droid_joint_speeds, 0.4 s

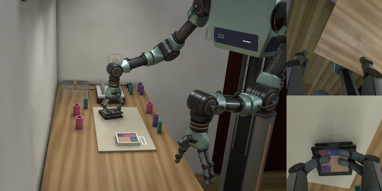R joints -1 39 72 41 -75 -2, 386 -520 40, 0 0 -100, 99 -16 0, 15, tips 0 -17 129, 12 16 130, -12 15 130. L joints 24 0 77 0 -101 90, 544 237 144, 0 0 -100, 0 -100 0, 126, tips 0 75 145, 12 -74 147, -12 -74 147. Torso joints 879. Base. Camera 1273 877 717, -58 -75 -33, -80 59 7

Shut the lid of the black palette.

[0.08, -0.11, -0.18, -0.09, 0.09, -0.09, 0.88, 0.000, 0.000, 0.000, 0.000, 0.000, 0.000, 0.000, 0.000, 0.000, 0.01, 0.00, -0.02, 0.00, 0.00, 0.00, 0.00, 0.000, 0.000, 0.000, 0.000, 0.000, 0.000, 0.000, 0.000, 0.000, 0.000, 0.000, 0.000, 0.000]
